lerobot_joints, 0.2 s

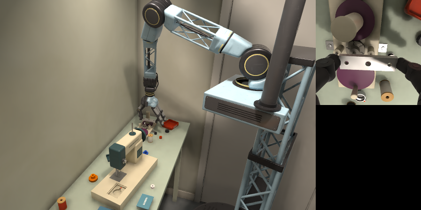R joints -17 65 -23 105 62 24 106, 673 -14 95, 1 0 -100, -94 -35 -1, 90, tips 0 -58 176, 30 105 171, 0 55 178, -30 105 171. Torso joints 766. Camera -188 999 817, 56 -72 -42, -78 -63 3
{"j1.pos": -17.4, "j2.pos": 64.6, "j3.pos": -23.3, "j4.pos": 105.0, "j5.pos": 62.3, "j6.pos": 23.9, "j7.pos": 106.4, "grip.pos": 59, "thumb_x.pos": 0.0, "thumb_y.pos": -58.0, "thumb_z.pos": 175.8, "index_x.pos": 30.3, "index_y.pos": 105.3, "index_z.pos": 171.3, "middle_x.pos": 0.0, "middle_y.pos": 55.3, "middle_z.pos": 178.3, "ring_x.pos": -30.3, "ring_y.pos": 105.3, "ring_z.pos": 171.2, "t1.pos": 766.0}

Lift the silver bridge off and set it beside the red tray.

{"j1.pos": -10.3, "j2.pos": 62.8, "j3.pos": -17.0, "j4.pos": 111.0, "j5.pos": 66.7, "j6.pos": 16.7, "j7.pos": 96.0, "grip.pos": 50, "thumb_x.pos": 0.0, "thumb_y.pos": -44.6, "thumb_z.pos": 174.9, "index_x.pos": 30.3, "index_y.pos": 99.0, "index_z.pos": 175.1, "middle_x.pos": 0.0, "middle_y.pos": 35.8, "middle_z.pos": 177.0, "ring_x.pos": -30.3, "ring_y.pos": 99.4, "ring_z.pos": 174.9, "t1.pos": 766.8}
